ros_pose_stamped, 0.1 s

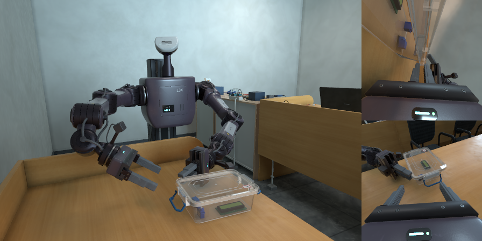R 720 -285 840, 34 80 -50, 92 -39 0, 94. L 706 -194 813, 52 -85 -6, 4 -5 100, 10. Camera 1306 -439 1123, -91 37 -20, 38 92 -3
right_pose: {position: {x: 0.7197, y: -0.2851, z: 0.8404}, orientation: {x: -0.720, y: -0.479, z: -0.418, w: 0.278}}
right_gripper: {position: 0.0940}
left_pose: {position: {x: 0.7062, y: -0.1943, z: 0.8134}, orientation: {x: 0.701, y: 0.203, z: 0.183, w: 0.659}}
left_gripper: {position: 0.0105}

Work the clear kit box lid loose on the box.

right_pose: {position: {x: 0.7200, y: -0.2851, z: 0.8402}, orientation: {x: -0.720, y: -0.479, z: -0.418, w: 0.278}}
left_pose: {position: {x: 0.6995, y: -0.1826, z: 0.8123}, orientation: {x: 0.714, y: 0.170, z: 0.151, w: 0.662}}
left_gripper: {position: 0.0005}
